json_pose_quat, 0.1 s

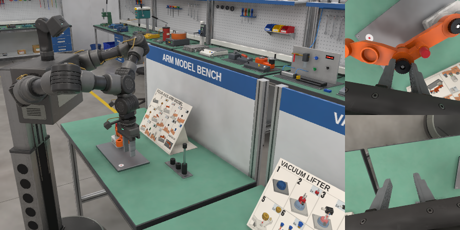R 529 -299 249, 0 0 -100, -70 71 0, 44. L 405 108 179, 0 0 -100, 11 99 0, 29. Base. Camera 913 -1543 907, -15 92 -36, 99 16 0
{"right": {"position": [0.529, -0.299, 0.249], "rotation": [0.000, -0.381, 0.925, -0.002], "gripper": 0.044}, "left": {"position": [0.405, 0.108, 0.179], "rotation": [0.000, 0.055, 0.999, 0.001], "gripper": 0.029}, "base": [0.000, 0.000, 0.000]}

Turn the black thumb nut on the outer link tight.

{"left": {"position": [0.405, 0.108, 0.180], "gripper": 0.044}}
